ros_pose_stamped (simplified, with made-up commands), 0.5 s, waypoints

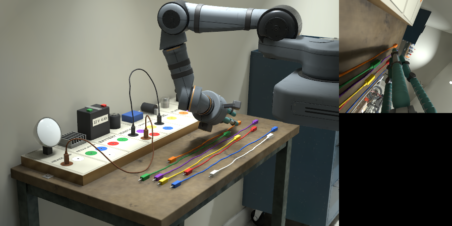R 417 -283 41, -11 -89 -45, 83 -33 45, 23. Base. Camera -179 1340 585, 44 -85 -29, -89 -46 1
pose: {position: {x: 0.4175, y: -0.2834, z: 0.0409}, orientation: {x: 0.761, y: 0.378, z: -0.292, w: 0.438}}
gripper: {position: 0.0234}
base: {forward: 0.0000, left: 0.0000, turn_left: 0.000}

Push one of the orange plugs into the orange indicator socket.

pose: {position: {x: 0.4186, y: -0.3301, z: 0.0298}, orientation: {x: 0.759, y: 0.389, z: -0.286, w: 0.436}}
base: {forward: 0.0000, left: -0.0001, turn_left: 0.000}
